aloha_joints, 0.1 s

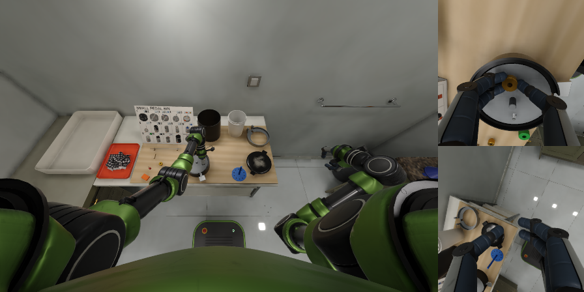R joints 56 4 130 50 -100 118, 404 -499 1216, 32 -15 -94, -87 -45 -22, 24, tips 0 -21 145, 12 20 146, -12 20 146. L joints -11 29 49 14 -112 23, 553 109 924, 5 1 -100, -98 -19 -5, 15, tips 0 17 145, 12 -15 146, -12 -16 146. Torso joints 830. Base. Head 0 58. Camera 103 -2 1821, 53 0 -85, 0 -100 0
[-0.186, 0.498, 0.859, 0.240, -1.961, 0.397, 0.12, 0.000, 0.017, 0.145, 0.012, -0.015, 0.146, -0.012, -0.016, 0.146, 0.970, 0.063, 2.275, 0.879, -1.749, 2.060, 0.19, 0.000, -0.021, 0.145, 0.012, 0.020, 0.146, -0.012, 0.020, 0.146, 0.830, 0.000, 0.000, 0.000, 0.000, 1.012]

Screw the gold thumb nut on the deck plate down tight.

[-0.179, 0.487, 0.885, 0.264, -1.958, 0.442, 0.00, 0.000, 0.005, 0.140, 0.012, -0.007, 0.143, -0.012, -0.007, 0.143, 0.970, 0.062, 2.276, 0.879, -1.749, 2.060, 0.20, 0.000, -0.021, 0.145, 0.012, 0.020, 0.146, -0.012, 0.020, 0.146, 0.830, 0.000, 0.000, 0.000, 0.000, 1.012]
